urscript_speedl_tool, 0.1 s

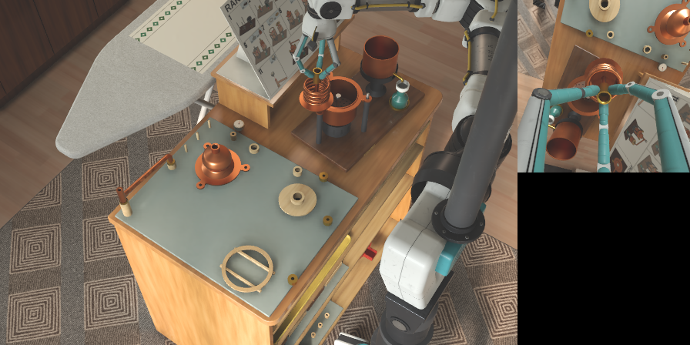R 97 1308 1240, 0 100 -1, -71 0 71, 15, tips 0 -13 198, 12 7 198, -13 7 198. Base. Camera 1615, -3 81 58, 100 4 0

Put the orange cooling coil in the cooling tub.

speedl(in_tool([-0.226, 0.002, -0.049, -0.04, 0.00, 0.07]), a=5)
rq_move(254)
set_thumb([0.000, 0.000, 0.000])
set_index([0.000, 0.000, 0.000])
set_middle([0.000, 0.000, 0.000])
set_base([0.000, 0.000, 0.00])
